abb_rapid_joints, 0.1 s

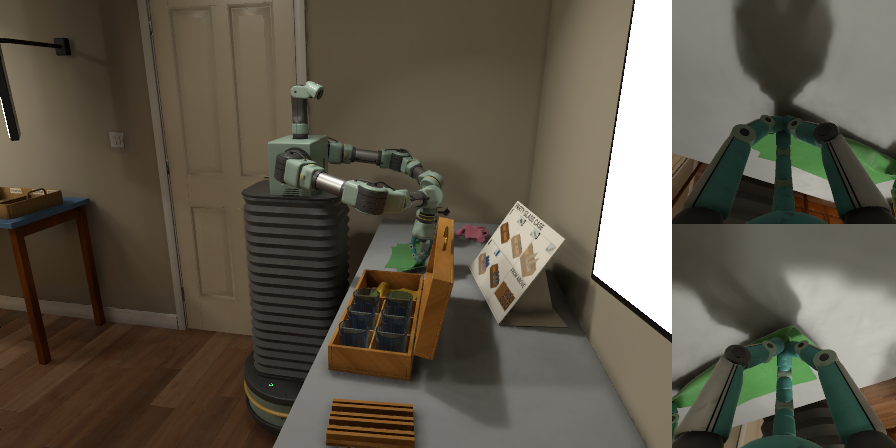R joints 80 30 -92 86 -126 103 -6, 524 -163 42, -10 0 -100, -86 -50 8, 0, tips 0 -8 146, 3 7 147, -6 4 145. L joints 83 20 -97 81 -121 99 1, 526 81 42, -10 0 -100, 86 -51 -8, 0, tips 0 4 146, 3 -5 147, -10 -7 145. Torso joints 377. Base. Camera 572 -1774 670, -21 93 -29, 98 22 -1
T_ROB_R: MoveAbsJ [79.6,30.4,-91.5,86.2,-126.3,103.2,-6.1], vmax, fine, tool0;
T_ROB_R: g_MoveTo 0.0;
T_ROB_R: Set_thumb [0.0,-8.2,146.2];
T_ROB_R: Set_index [2.6,7.1,146.9];
T_ROB_R: Set_middle [-6.4,4.4,144.5];
T_ROB_L: MoveAbsJ [82.6,19.6,-96.6,81.1,-121.0,98.9,0.7], vmax, fine, tool0;
T_ROB_L: g_MoveTo 0.0;
T_ROB_L: Set_thumb [0.0,4.2,146.0];
T_ROB_L: Set_index [3.5,-4.6,146.7];
T_ROB_L: Set_middle [-10.4,-7.0,145.5];
Set_torso [377.0];
Set_base [0.0,0.0,0.0];

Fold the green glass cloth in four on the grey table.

T_ROB_R: MoveAbsJ [79.2,26.8,-92.5,76.0,-123.3,103.7,-13.1], vmax, fine, tool0;
T_ROB_R: g_MoveTo 35.9;
T_ROB_R: Set_thumb [0.0,20.0,126.8];
T_ROB_R: Set_index [-27.8,-16.2,115.0];
T_ROB_R: Set_middle [22.6,-12.8,117.9];
T_ROB_L: MoveAbsJ [81.8,16.0,-97.6,70.8,-118.0,99.8,-6.8], vmax, fine, tool0;
T_ROB_L: g_MoveTo 37.8;
T_ROB_L: Set_thumb [0.0,-22.6,126.5];
T_ROB_L: Set_index [-27.6,16.0,115.3];
T_ROB_L: Set_middle [21.2,12.1,118.6];
Set_base [-0.1,0.0,0.0];
